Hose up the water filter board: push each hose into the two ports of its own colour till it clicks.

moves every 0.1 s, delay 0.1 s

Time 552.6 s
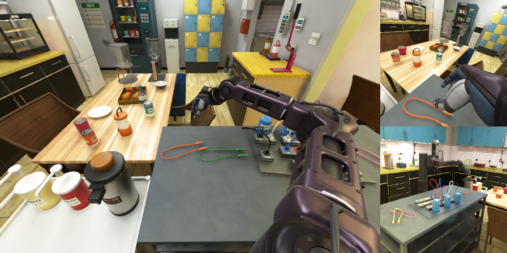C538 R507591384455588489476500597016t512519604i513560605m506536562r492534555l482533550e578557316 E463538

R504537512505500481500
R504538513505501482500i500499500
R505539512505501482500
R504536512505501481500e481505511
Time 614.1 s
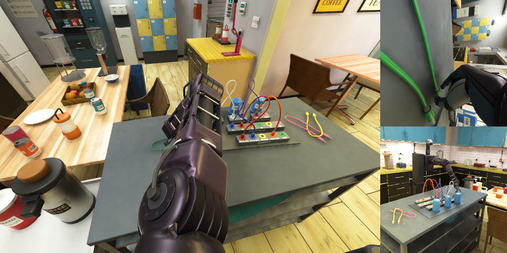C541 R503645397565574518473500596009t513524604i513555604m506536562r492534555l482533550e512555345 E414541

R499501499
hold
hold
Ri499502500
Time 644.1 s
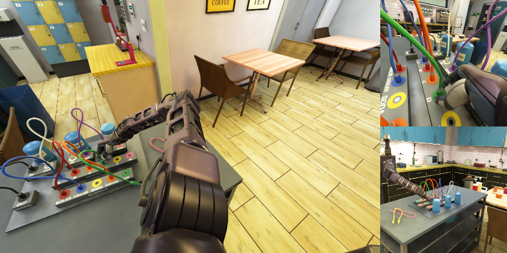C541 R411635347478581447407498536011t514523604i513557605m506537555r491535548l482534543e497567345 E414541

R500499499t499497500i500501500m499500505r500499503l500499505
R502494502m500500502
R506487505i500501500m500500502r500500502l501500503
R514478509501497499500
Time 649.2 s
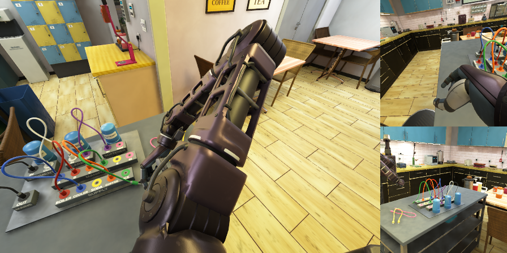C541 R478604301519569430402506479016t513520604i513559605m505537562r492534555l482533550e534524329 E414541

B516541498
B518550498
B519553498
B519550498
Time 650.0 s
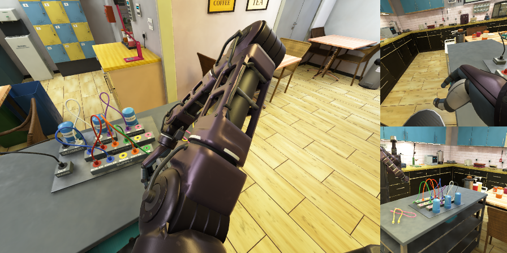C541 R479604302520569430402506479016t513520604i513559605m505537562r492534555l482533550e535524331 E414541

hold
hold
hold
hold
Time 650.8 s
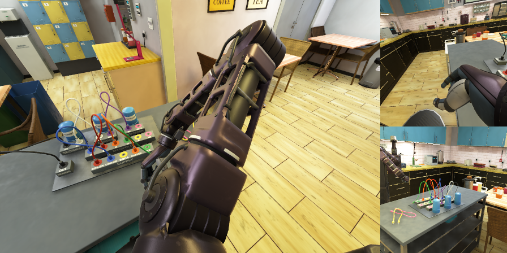C541 R478604301519569430402506479016t513520604i513559605m505537562r492534555l482533550e534524330 E414541

R494504508506492498500
R491506515509488497500
R489507520510486497500
R489508524511485497500
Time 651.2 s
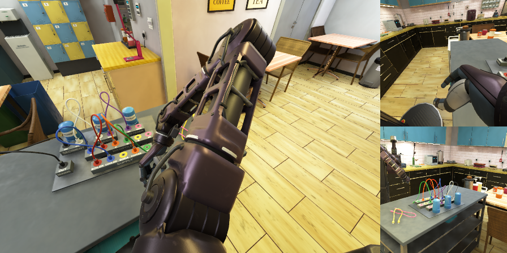C541 R477606306528573438405510470016t513520604i513559605m505537562r492534555l482533550e529524332 E414541

R488509527512485498500
R487509531512485499500
R486509534512484499500
R485510536512484500500e483516511
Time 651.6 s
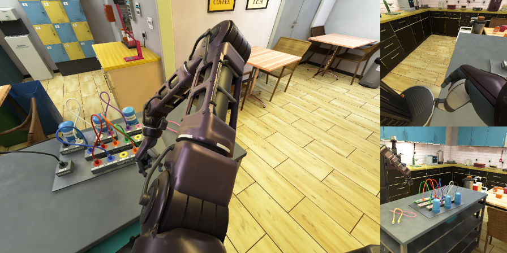C541 R473610318542581458415520452016t513520604i513559605m505537562r492534555l482533550e519525337 E414541

R485510537512485501500
R486510537512485502500
R487511534512485502500
R488511529512485503500
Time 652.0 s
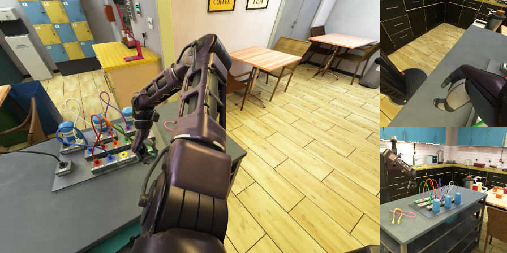C541 R467614335548586483427529438016t513520604i513559605m505537562r492534555l482533550e512532341 E414541

R490511526512484503500
R492510521512484504500
R494511517511485505500
R496511512511485505500
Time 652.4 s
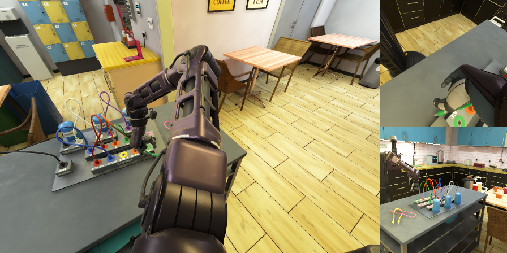C541 R463619348545589509441537428016t513520604i513559605m505537562r492534555l482533550e507538343 E414541

R497512509511485506500
R498512506510484507500
R499512504509484507500
R500512504509485507500
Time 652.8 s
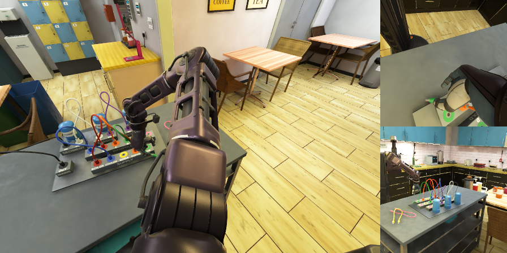C541 R461625353533589531454544423016t513520604i513559605m505537562r492534555l482533550e507538343 E414541

R501513504509485508500
R501516504507487507500
R501517505505490505500
R500516504503495503500
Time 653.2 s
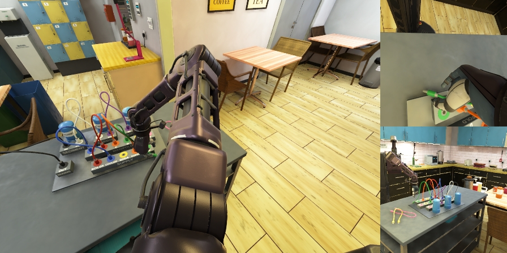C541 R461631356515587548466550420016t513520604i513559605m505537562r492534555l482533550e508538343 E414541

R500513503
R500507501
R500502500
hold
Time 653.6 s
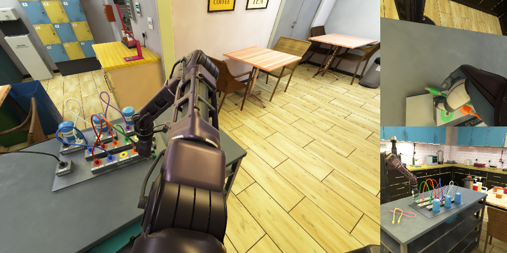C541 R461636358511586550469551420016t513520604i513559605m505537562r492534555l482533550e507540344 E414541

hold
R500503499500499503500i500499500
R500507500500498505500t501506499i501494499
R500510501500497506500t500501500i500499500
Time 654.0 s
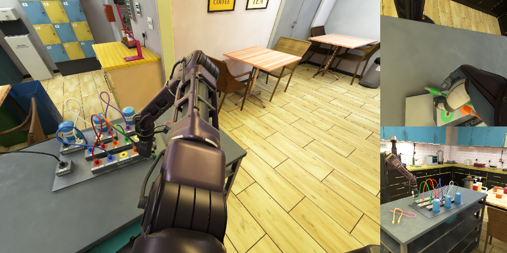C541 R461638358507586550468550419015t513520604i513558605m505537562r492534555l482533550e507541344 E414541

R500512502500498506500t501508498i501492498m500500499r500500499l500500499
R500511502500499504500t500498500i500501500m500500501r500500501l501500500
R500508501t500505499i500494499m500500499r500500499l500500499
R500504500t499496501i499504501m500500501r500500501l500500501
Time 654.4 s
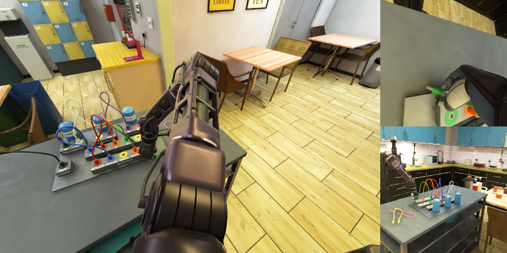C541 R461642359501586550467548419009t513524603i513555604m505537562r492534555l482533550e507542344 E414541

hold
hold
hold
hold
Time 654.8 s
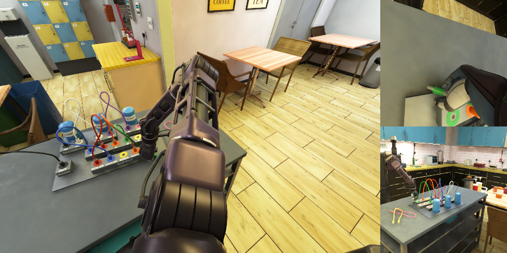C541 R461643360501586550467548419013t512521604i513557605m505537563r492534556l482533550e507543344 E414541

hold
R500499499t500505500i500496500
hold
R500499498i500495500
R500498498t500504500i500495500
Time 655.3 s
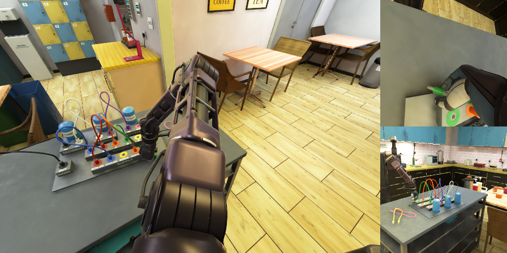C541 R461643360501586550467548419009t512524604i513555605m505537563r492534556l482533550e507543344 E414541

R500495498t500503500i500495500
R499492497t500503500i501495500
R499487495i501496499
R499485494t501511497i502488496m500500498r500500498l501500498
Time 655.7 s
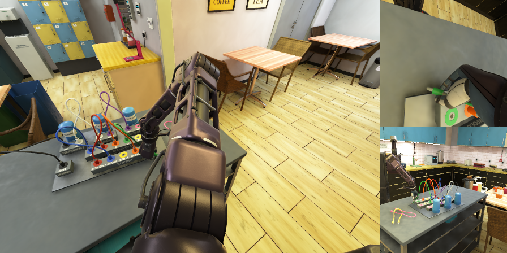C541 R461641359501586550467548419005t512527605i513551606m505537563r492534556l482533550e508542344 E414541

R499489496t502518493i503482492m500500497
Rt502521492i503480491r500500497
Rm500500497l501500498
Rt502519493i503481492m500500497r500500498
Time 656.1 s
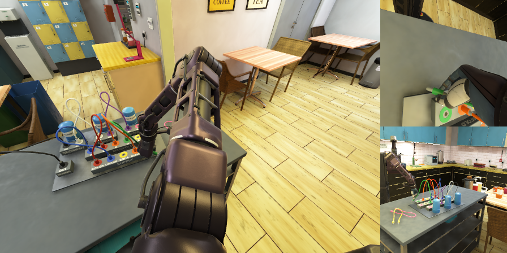C541 R461637358501586550467548419002t512528604i515549605m505537560r492534553l482533549e508538343 E414541

Rr500500498l501500498
Rm500500497r500500498l500500498
hold
Rm500500497r500500498l500500498
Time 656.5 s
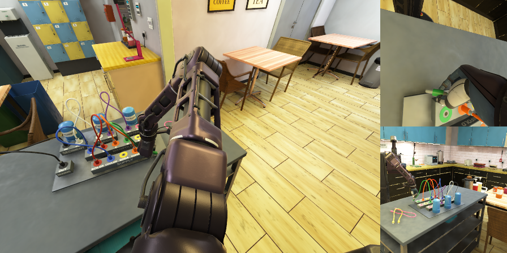C541 R461637358501586550467548419002t510528604i514548605m505537557r492534551l483533546e508538343 E414541

hold
Rt504521492i503480491m500500498r500500498l500501498
hold
hold
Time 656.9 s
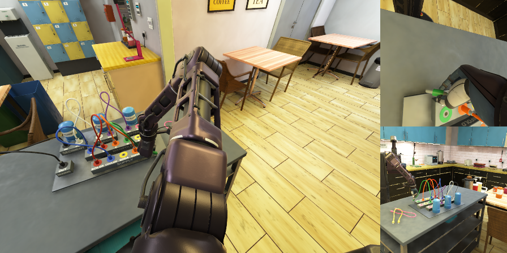C541 R461637358501586550467548419002t510528604i514548605m505537554r492533549l482534544e508538343 E414541

Rt505521492m500501499r500501499l500501499
R500498499500501502500
R500494499500503506500
R499490500500506510500
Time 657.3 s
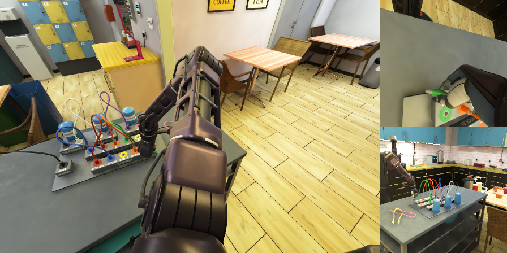C541 R461636358500586550465547419003t510528604i515548605m505538553r492534548l482535543e509538343 E414541

R499487500500509514500r500501499
R499486501500510516500
R498486501500510517500
R497486502501510516500
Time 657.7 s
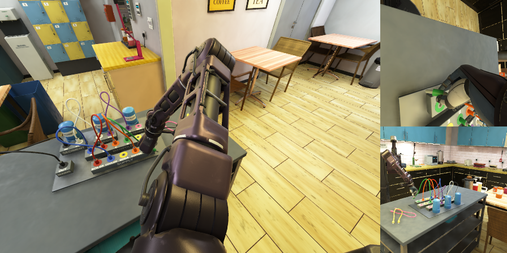C541 R460630359487585551443536426003t510528604i515548605m505538553r492535547l482535543e517533340 E414541

R496487503502510516500
R494489505503510516500
R493492506503510517500
R492495507504510516500
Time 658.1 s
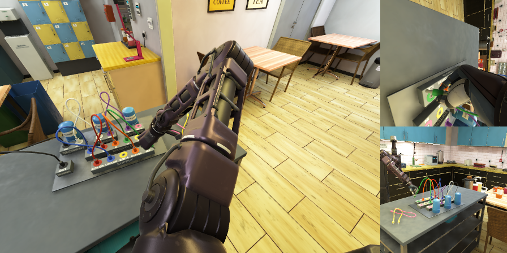C541 R458626361477579557428525435003t510528604i515548605m505538553r492535547l482535543e524534338 E414541

R490499509505511516500
R489502509505511516500
R489504508506510516500e506522502
R491504507506509514500
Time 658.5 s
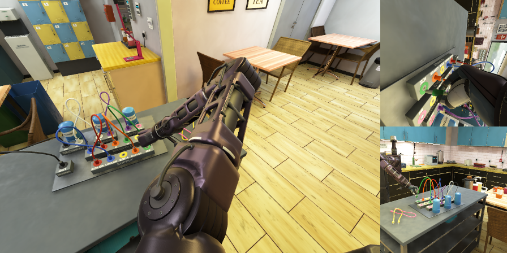C541 R454625366469568566414510449003t510528604i515548605m505538553r492535547l482535543e531543337 E414541

R492505505505508511500
R495504503504506508500
R497502501
hold
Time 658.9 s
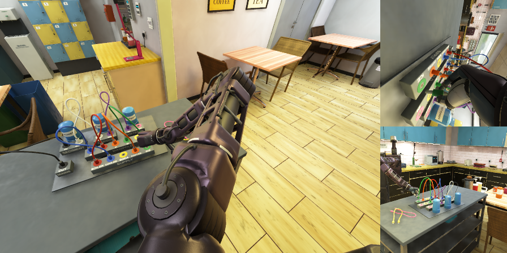C541 R452627368466559574409500458002t509528604i515548605m505538553r492535547l482535543e530549339 E414541

hold
R499501498499500501500
R498503497497500503500
R498505496495500505500
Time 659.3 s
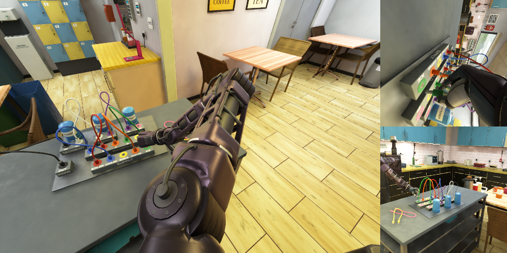C541 R451627368466559573409498459002t509528604i515548605m505538553r492535547l482535543e530549339 E414541

R498505496495500506500
R499504498495500506500
R500503499496499505500
R500502499
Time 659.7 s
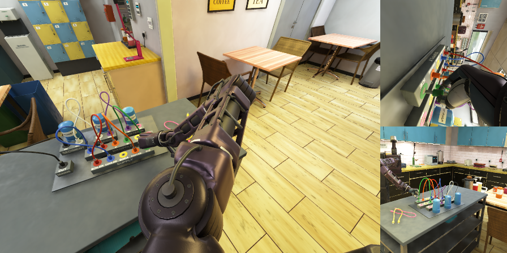C541 R451630367460561569410487459002t509528604i515548605m505538553r492535547l482535543e531553339 E414541

R499502499499500501500
R499503498
R499503499
R500503500498500502500
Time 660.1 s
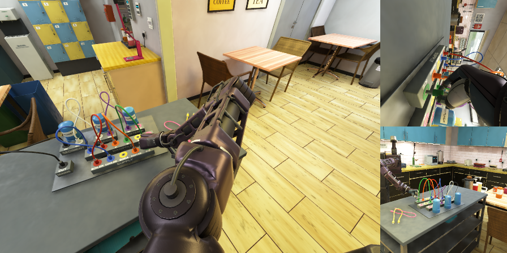C541 R451631367459561568410485459002t509528604i515548605m505538553r492535547l482535543e531555339 E414541

R501503500495500503500
R501503500496500502500
hold
hold
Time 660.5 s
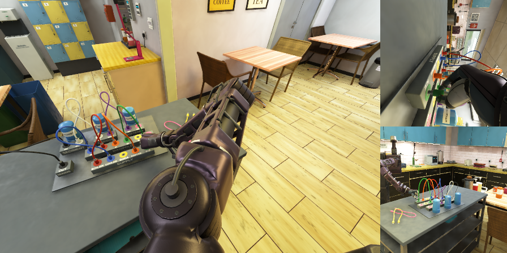C541 R451632368457563565411480459002t508528604i515548605m505538553r492535547l482535543e531556339 E414541

hold
hold
R499502500t507528487i504473485r499501500
R500503500499500500500t508530486i505471484
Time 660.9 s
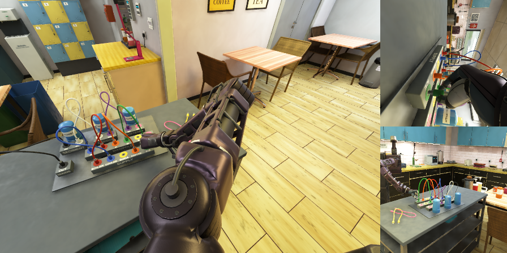C541 R451632368457563565411480459002t508529604i514548605m505538553r492535547l482535543e531556339 E414541

R500505500t508530485i505471483
R501507500
R501509500
R501510501
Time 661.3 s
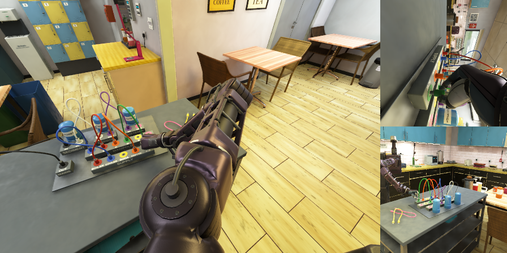C541 R451634368456563564411479459001t507530603i514549605m506538553r491536547l482535543e530557340 E414541

R501509501
R502511501e488500506
R502512501t511527487e486499505
R501513501e487500505
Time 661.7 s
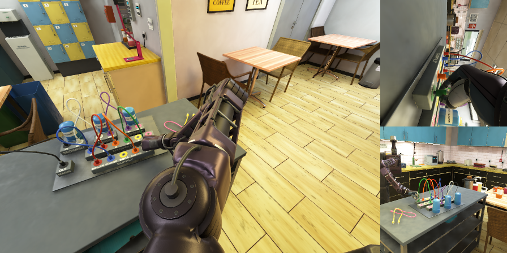C541 R451636368455562564411478459000t503532602i513550605m506538553r491536547l482535543e527557342 E414541

hold
R501510502
hold
Rt514526488
R501508502t514524489i506470484
